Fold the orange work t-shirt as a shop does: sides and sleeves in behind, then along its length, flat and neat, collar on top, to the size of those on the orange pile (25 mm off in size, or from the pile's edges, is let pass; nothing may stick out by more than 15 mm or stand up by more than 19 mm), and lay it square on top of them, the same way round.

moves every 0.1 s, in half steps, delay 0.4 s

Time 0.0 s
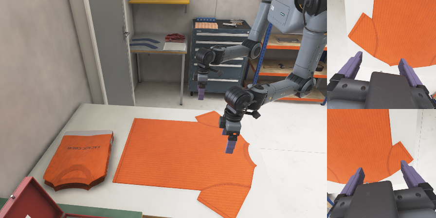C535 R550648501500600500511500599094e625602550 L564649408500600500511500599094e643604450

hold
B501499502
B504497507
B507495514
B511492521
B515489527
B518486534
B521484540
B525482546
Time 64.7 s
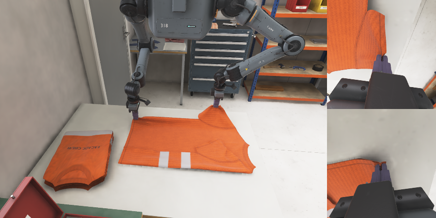C535 R456698513501600508511492599004e469611591 L580682521500600508511492599004e653580502

R496486477510500497500 L496468442510500497500e478490443
R497488475511500500500 L495472438512500498500e479484446
R496490477511500500500 L492476436512500498500e478478443
R495492474510500497500 L491480433512502498500e477472441
R498492473510500497500 L493486432512502498500e476470443
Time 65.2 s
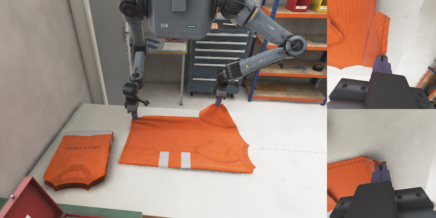C535 R455694508502599517511483598004e462616584 L579671507501599516511484598004e648579490

R499496471512500498500 L492494430510500497500e474470446
R496500472512500498500 L489500431509500499500e469472449
R496504472509500499500 L491514433511500500500e466476451
R497510475509500499500 L495528439512500498500e461484454
R498514480511500500500 L495538444509500499500e458498461
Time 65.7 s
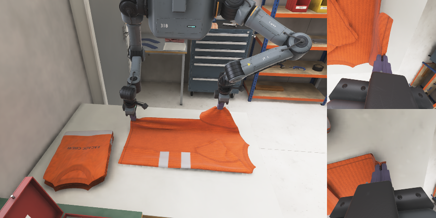C535 R454691501503596526511473596004e457621573 L577665489503596527511473596004e642572474

R498518480510500497500 L493544448509500499500e459514473
R499518482510500497500 L496546453509500499500
R499518482509500499500 L495548455509500499500
R497518481509500499500 L496546457507500499500
R496518483509500499500 L493544458507500499500
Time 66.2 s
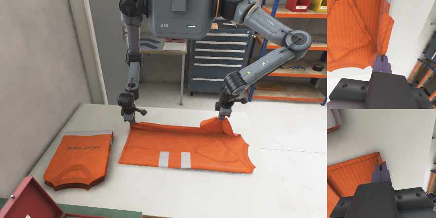C535 R453694494504593536511464593004e456624561 L575672471504593536510464593004e631569463

R498518484507500499500 L495542459507500499500
R498516484507500499500 L496542462507500499500
R500514485506500500500 L495540464507500499500
R499514487504500500500 L495536465
R496514488 L497534466
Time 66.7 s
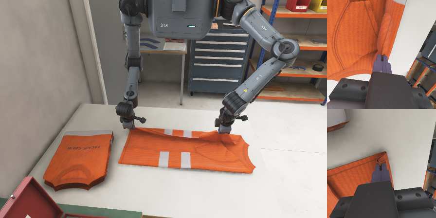C535 R453699489505590544510456589004e457625550 L574684459505590544510456589004e617576457

R498512488 L499532471
L498520484500500500500
R499502497 L500506496
hold
hold
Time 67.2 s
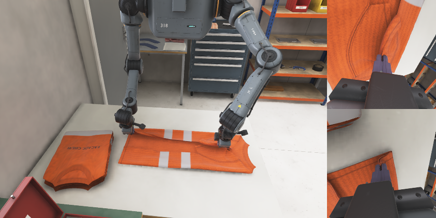C535 R453703485506588548510452587004e457625543 L573695449505588548510452587004e602583455

hold
hold
hold
hold
L500502500
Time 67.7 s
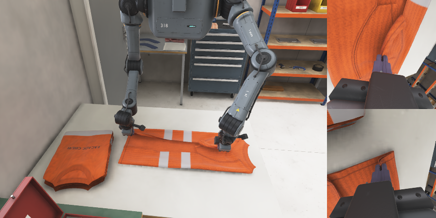C535 R452704484506588548510452587004e457625543 L573696448505588548510452587004e601583455

R501502498 L499506497
R499504497 L500510496
R500504496 L499512493
R500506494 L497516490
R499508493 L498520488
R499510493 L498522488
R499508493 L499522491
R500508494 L499520491
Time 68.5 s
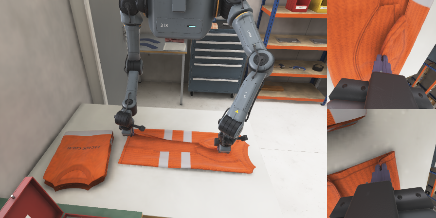C535 R452704484506588548510452587004e457625541 L572699446505588548510452587004e597585455

R500506494 L499516491
R500504496 L500510494
L499504497
hold
hold
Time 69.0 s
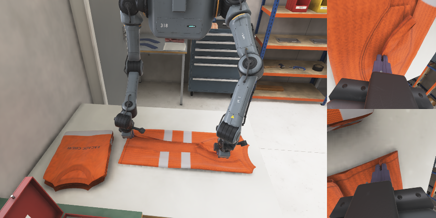C535 R452707482506588548510452587004e458625538 L572704444505588548510452587004e587589456

hold
R500498500500500500522 L500498500500500500523
R500494500 L500494500
hold
R500498500
hold
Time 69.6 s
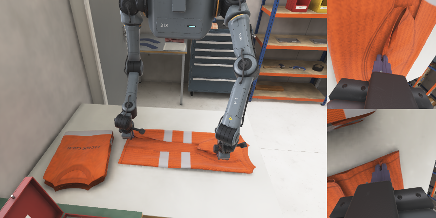C535 R452707481506588548510452587004e458625538 L572705443505588548510452587004e586590456

hold
hold
hold
hold
hold
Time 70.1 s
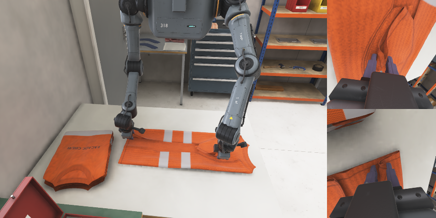C535 R452706481506588548510452587026e458625539 L572705443505588548510452587027e587589456

R499490497 L500490496
R499480493 L500480494
R499478491 L499476491
R500478494500500500503 L501476492
R499478493 L500478494
R500480496497500501500 L500480496498500499500
R501488503488500502500 L498488506489496500500
R502496516480500502494 L496498516478492500500
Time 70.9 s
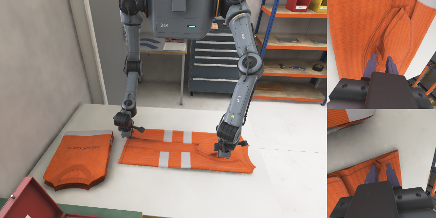C535 R452702480506588548510452587026e457625539 L572701442505588548510452587027e591586454

R505500524472500504500 L497502523472488499500
R504500521471500503492 L494500521470488500497
R503500519471500503500 L492498519471490501500e567486521
R504500517472500504500 L494498519472490499500
R503498519472500504500 L496498520472488499500
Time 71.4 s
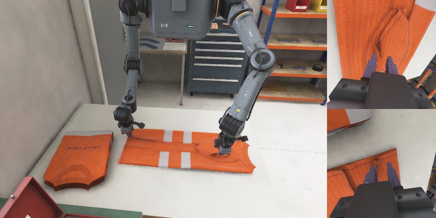C535 R453698481504593537510463592029e457625550 L571697443504593537506462593027e607582456

R503498519472500504495 L496500520471488501496
R505498519472500504500 L496498520471490501500
R503498519471500503500 L496498520472490499500
R503496519471500503500 L495498517472490499500
R504496517475500503500e555468551 L497498518474490500500
